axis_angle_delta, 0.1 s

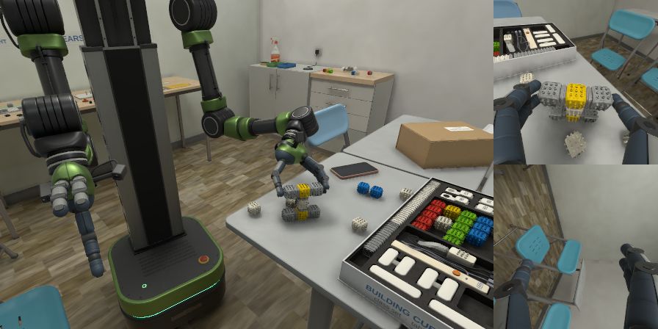R 695 -223 960, 97 0 -26, 26 0 97, 126, tips 0 -75 146, 12 74 147, -12 74 147. L 620 256 840, 81 -31 -50, -36 -93 0, 101, tips 0 60 146, 12 -59 147, -12 -59 147. Base. Camera 1074 -188 1226, -76 46 -45, 53 85 -2

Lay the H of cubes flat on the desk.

right position: 0.0 0.0 0.0; rotation: -0.98 0.20 -0.06 0.1; thumb: 0.0 0.0 0.0; index: 0.0 0.0 0.0; middle: 0.0 0.0 0.0
left position: 0.0 0.0 0.1; gripper: 8.6; thumb: 0.0 -0.4 0.0; index: 0.0 0.2 0.0; middle: 0.0 0.4 0.0
base: 0.0 0.0 0.0
